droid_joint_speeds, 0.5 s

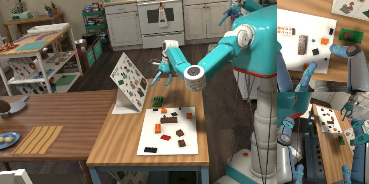R joints 56 44 -28 117 119 -73 75, 326 -53 418, -31 82 -48, 94 20 -27, 126, tips 0 -73 123, 72 0 123, 0 72 123, -72 0 123. L joints -14 71 22 126 -116 98 34, 315 532 225, 23 19 -95, 95 19 26, 40, tips 0 26 123, 96 0 108, 0 -27 123, -93 0 111. Torso joints 526. Base. Camera -861 1404 912, 77 -46 -45, -57 -81 -14

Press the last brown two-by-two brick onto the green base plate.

[0.01, 0.00, 0.00, 0.00, 0.00, 0.00, 0.00, 0.00, 0.000, 0.000, 0.000, 0.000, 0.000, 0.000, 0.000, 0.000, 0.000, 0.000, 0.000, 0.000, -0.97, -0.07, 0.82, -0.05, 0.55, 0.01, -0.96, 0.68, 0.000, 0.000, 0.000, 0.000, 0.000, 0.000, 0.000, 0.000, 0.000, 0.004, 0.000, 0.004, -0.003, 0.000, 0.000, 0.000]
